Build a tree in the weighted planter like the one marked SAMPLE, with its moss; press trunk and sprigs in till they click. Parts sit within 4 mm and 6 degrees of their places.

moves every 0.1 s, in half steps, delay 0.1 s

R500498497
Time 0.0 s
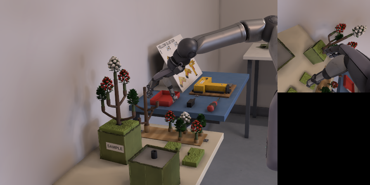C518 R517598541500600500411500547080t513490603i518589604m503590605r489590602e612543541

R500500497
R502502494502496497500
R503508490505488491500
R505514484508480486500
R506520477511472480500
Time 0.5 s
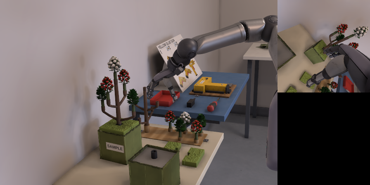C518 R517599540503600501410502543080t513490603i518589604m503590605r489590602e611543541

R511526470514462473500e479502501
R514532463516452467500
R519536457517442462500
R521540451517432460500
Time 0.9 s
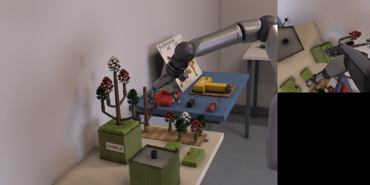C518 R520604535517598512404514522080t513490603i518589604m503590605r489590602e608543541

R524542445516422457500e461504497
R526544442515414453500e456508498
R529542438512406453500e453512498
R531542435507398452500e450512496
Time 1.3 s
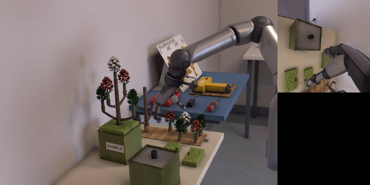C518 R524611527531589533410539480080t513490603i518589604m503590605r489590602e601543540

R534542432502392453500
R533540429497386452500
R533538427491382454500
R534536425484380456500
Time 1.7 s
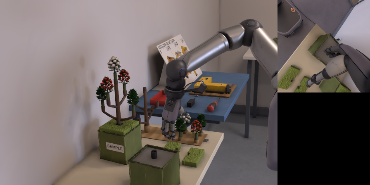C518 R530618517527580554452559435080t513490603i518589604m503590605r489590602e592545539

R534534422477380459500
R534532422471382462500
R535528421465386464500
R535524423459392468500
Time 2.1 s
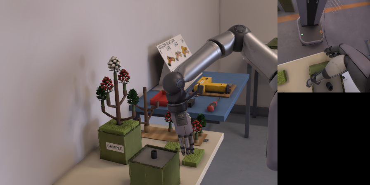C518 R535624504507583555521552418080t513490603i518589604m503590605r489590602e583549537

R534520425457398471500e457528489
R533516429456406475500e462524487
R532512434456416478500e464522487
R531508438457426481500e470522489
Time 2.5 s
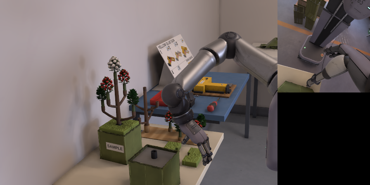C518 R541627491495594533573525437080t513490603i518589604m503590605r489590602e575554535

R528506446460436483500e473524492
R523504455464448487500e478522493
R521502463470458489500e482516493
R517500472478470493500
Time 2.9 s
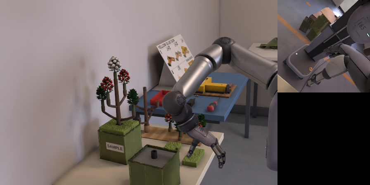C518 R546629481497600508593505464080t513490603i518589604m503590605r489590602e570558533

R511498483487480494500
R505498491
hold
hold
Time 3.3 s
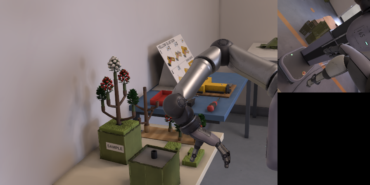C518 R547629478500600500597500475080t513490603i518589604m503590605r489590602e568559533

hold
hold
hold
hold
R501498496
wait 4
B504496498
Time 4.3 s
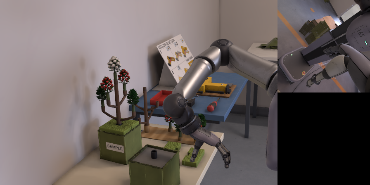C518 R547628478500600500597500475080t513490603i518589604m503590605r489590602e568559533

B512488494
B521479489
B529470485
B536463482
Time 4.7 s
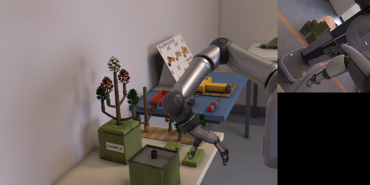C518 R547628484500600501596500474080t513490603i518589604m503590605r489590602e568559539

B542457479
B545453477
B546451476
B545452477
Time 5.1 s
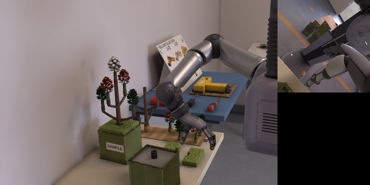C518 R543628511500600500595500468080t513490603i518589604m503590605r489590602e567559564

B543455478
B539460480
B534466483
B526474487
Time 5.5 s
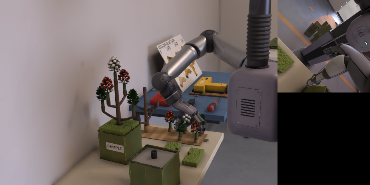C518 R540629544500600500592500461080t513490603i518589604m503590605r489590602e569559597

B517482491
B508492495
hold
hold
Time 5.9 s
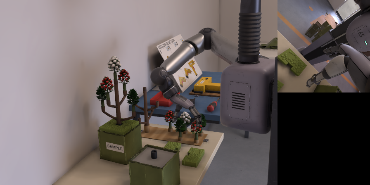C518 R540629554500600500591500459080t513490603i518589604m503590605r489590602e570559604

hold
hold
hold
hold
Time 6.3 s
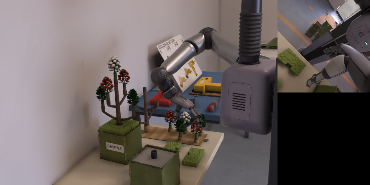C518 R540629553500600500591500459080t513490603i518589604m503590605r489590602e570559604

R500500497
hold
hold
hold
Rr500496501
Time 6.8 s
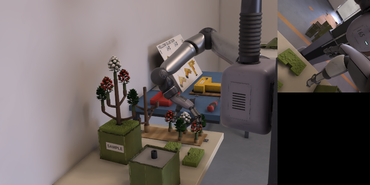C518 R540629553500600500591500459080t513490603i518589604m503590605r489590602e570559604

Ri501500500m501500500r500476499
Ri502500500r501449481
Rm502500500r502449459
Rr503469458
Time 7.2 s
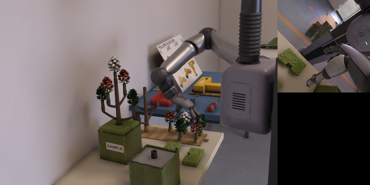C518 R540629553500600500591500459080t513490603i519589604m504590605r490542586e570559604

Rr502491470
hold
Rr500500495
R498494503t500505501i500495501m500495500
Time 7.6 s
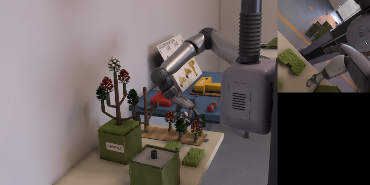C518 R540629553500600500591500459080t513489603i520589604m505590605r492533557e570559604

R495486516
R489484537m500495500
R480500563t500509502i500496501r500500499
R473522586t500501500i500499500
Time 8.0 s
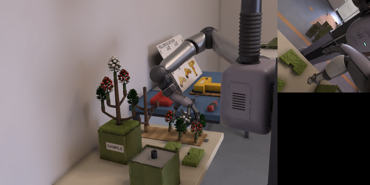C518 R539627557500600500591500459077t513494604i520584605m505585605r492534556e571559604

R468548598
R464566599
R467586589i500501500r500500501
R470598576
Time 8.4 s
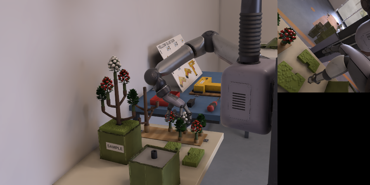C518 R533635573500600500591500459075t513496604i520583605m505584605r492534555e573563607

R477608561e479564501
R484606546e478566498
R490592528
R494566513
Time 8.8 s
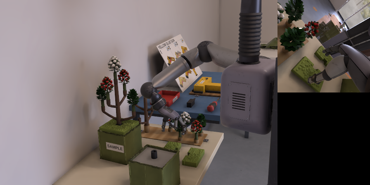C518 R529655584501600500591499459076t513495604i520584606m505584605r492534556e568576607

R498536503
hold
hold
hold
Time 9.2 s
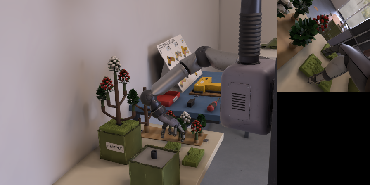C518 R529660585500600500591500459076t513495604i520584606m505584605r492534556e567578606

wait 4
R500498497
hold
hold
R500516497
R501534496
R501546496
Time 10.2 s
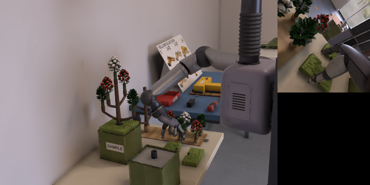C518 R529662585500600500591500459076t513495604i520584606m505584605r492534556e566579606

R500546497
R501530498
hold
hold
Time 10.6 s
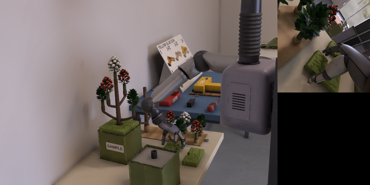C518 R529668585500600500591500459076t513495604i520584606m505584605r492534556e565583605

Rt500505500i500496500m500496500
Rt500506500m500495500
Ri500496500m500495500
Rt500505500i500496500m500495500
Rt500506500i500496500m500495500
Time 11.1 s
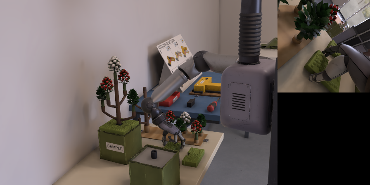C518 R529668585500600500591500459065t513501604i520579606m505579605r492534556e565583605

Rt500506500m500495500
Rt500505500i500496500m500495500
Rt500501500i500496500m500498500
Rm500501500
Rt500505500i501500500m500498500r500500499
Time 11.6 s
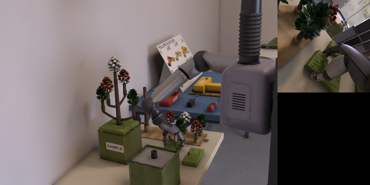C518 R529668585500600500591500459057t513505604i520574606m505574605r492534556e565583605

Rt500511500i500498500m500496500r500500498
Rt500517499i500495500m500492499r500500497
Ri499494500
Rt501515499i499492500m500491499r500500498
Rr500500498
Rr500500498
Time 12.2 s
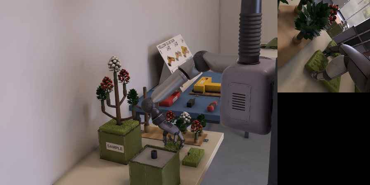C518 R529668585500600500591500459054t513507605i520574605m505574605r492534552e565583605

Rr500500498
hold
R500496497i500493500r500500498
R500474497
R501448496
R504414488500502500500r500501498e524456514
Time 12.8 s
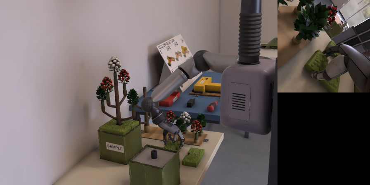C518 R529665585500600500591500459054t513507605i520574605m505574605r492534549e565581605

R510394477500504500500
R517382460500506500500
R519384441500506500500
R512394420500506500500r500501499
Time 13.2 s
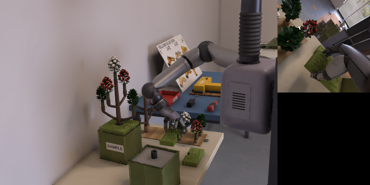C518 R531646579500600500590500457054t513507605i520574605m505574605r492535548e571570607

R504406406500506500500
R484418395498506499500
R468428390498506499500
R450440389e436480449
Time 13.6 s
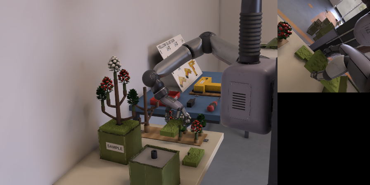C518 R531633565500600500589500454054t513507605i520574605m505574605r492536547e570563605

R438450389500504500500e428488440
R430462388500504500500e422498431
R426472387500506500500
R426484387
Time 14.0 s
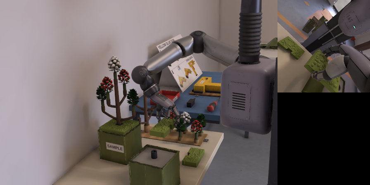C518 R519624544500600500588500452054t513507605i520574605m505574605r492536547e555561592

R426496390500504500500
R435510405
R447522422499502502500
R466534450499502502500
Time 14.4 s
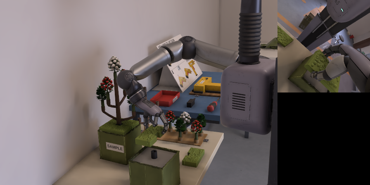C518 R507625527501600501587500450054t513507605i520574605m505574605r492536547e543564577

R482538471
R494528488
R498514496
hold
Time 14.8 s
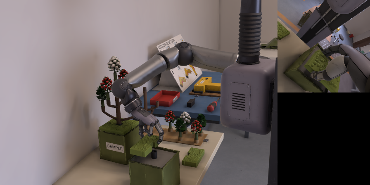C518 R505630523500600500586500449054t513507605i520574605m505574605r492536547e541567573

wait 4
R502500501
hold
hold
hold
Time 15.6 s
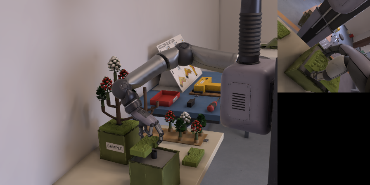C518 R505630524500600500586500449054t513507605i520574605m505574605r492536547e541567573

R502508501499500502500
R502518501499498504500
R502528501
R500532500
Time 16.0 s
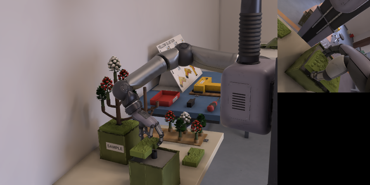C518 R505633524498600500587501450054t513507605i520574605m505574605r492536547e541568574

R500530497
R501526498
R501516498
hold
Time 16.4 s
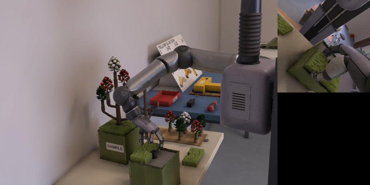C518 R505637524498600500587501450054t513507605i520574605m505574605r492536547e540570573

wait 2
Rt501508500i499497500m500496500
Rt500501500i500500501m500500501
Rt500499500i500502500m500502500
Rt500497500i500503500m500503500
Rt500496500i500504500m500504500
hold
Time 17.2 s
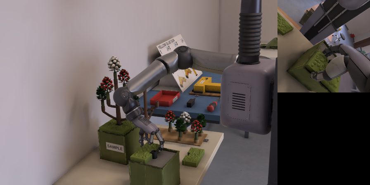C518 R505638524498600500587501450058t513505605i520576606m505576606r492536547e540571573

Rt500496500i500501500r500499503
Rr500498505
Rr500498505
Rr500499505
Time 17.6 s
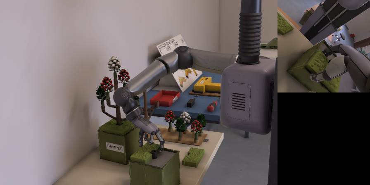C518 R505638524498600500587501450065t513501605i520579606m505579606r492535549e540571573

Rr500500504
hold
hold
R500472500r500500501
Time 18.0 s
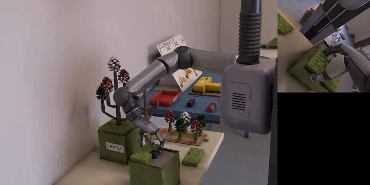C518 R505638524498600500587501450066t513500605i520578606m505579606r492534555e540571573

R502446501t500495500i500505500m500505500
R505432504e513468513
R514442508
R530464524m500501499
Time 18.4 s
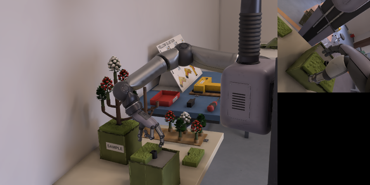C518 R505630524498600500587502450075t513496605i520583606m506583606r492534555e542566575

R550490540498498499500
R572516560498496499500
R588534573
R599548581501496498500
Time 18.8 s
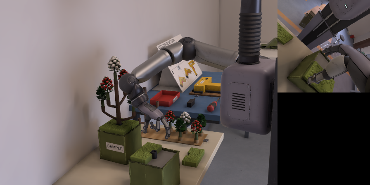C518 R512628530498600499587501451076t513495605i520583606m506583605r492534555e546564582

R600554583501496498500e571510584
R599558584501494498500
R595560583501494498500
R591564585501494498500
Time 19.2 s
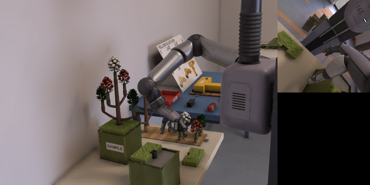C518 R528637544498600499588501453076t513495605i520583606m506583605r492534555e558564597

R588566585
R582572583501496498500
R574574577501496498500
R556570558501494498500
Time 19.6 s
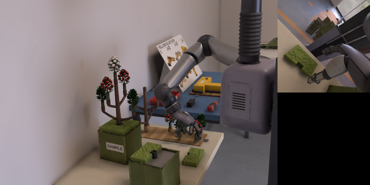C518 R545650561499600499590501456076t513495605i520583606m506583605r492534555e573568608

R537558537e523532516
R518538517501498498500
hold
hold
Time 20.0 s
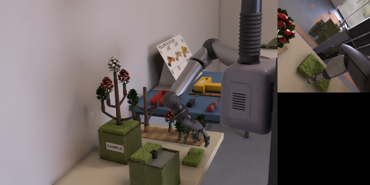C518 R551659568500600500591500458076t513495605i520583606m506583605r492534555e576572610

hold
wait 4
R497498498
hold
hold
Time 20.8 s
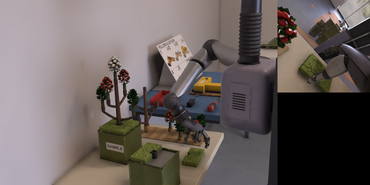C518 R551660568500600500591500458076t513495605i520583606m506583605r492534555e576572610

R500500497
hold
R501502498
R501518498
R501536498
R501546498
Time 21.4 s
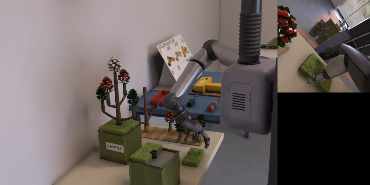C518 R551660568500600500591500458076t513495605i520583606m506583605r492534555e576573610

R500546497
R500530497
R500516497
hold
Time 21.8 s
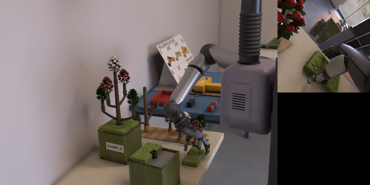C518 R551668568500600500591500458076t513495605i520583606m506583605r492534555e573577609

Rt500504500i500497500m500495500
Rt500505500i500496500
Rm500495500
Rt499504500i500497500m500495501
